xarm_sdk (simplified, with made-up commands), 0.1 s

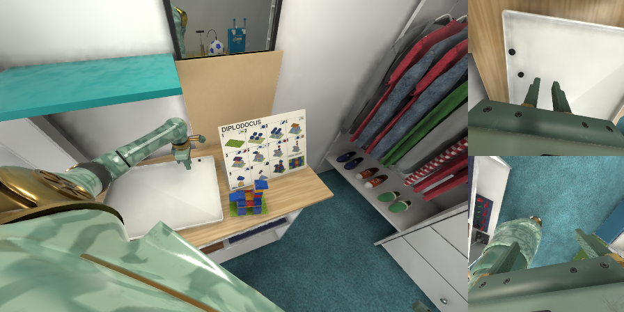R 246 -329 -4, 0 0 -100, 0 -100 0, 110. L 403 463 86, 1 -1 -100, -80 -60 0, 24. Base. Head 31 47. Camera 111 41 646, 58 35 -73, 51 -86 0
right.set_servo_cartesian([246.2, -328.9, -4.3, -179.9, 0.0, 0.0])
right.set_gripper_position(850)
left.set_servo_cartesian([403.0, 462.8, 85.7, 180.0, -0.7, -53.4])
left.set_gripper_position(187)
base.move(0.0, 0.0, 0.0)
head.move(31.0, 47.0)

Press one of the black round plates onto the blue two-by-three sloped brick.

right.set_servo_cartesian([246.4, -329.1, -4.3, -180.0, 0.0, 0.0])
left.set_servo_cartesian([428.0, 501.0, 64.2, 180.3, -0.6, -53.4])
base.move(0.1, -0.1, 0.0)
head.move(30.8, 47.0)
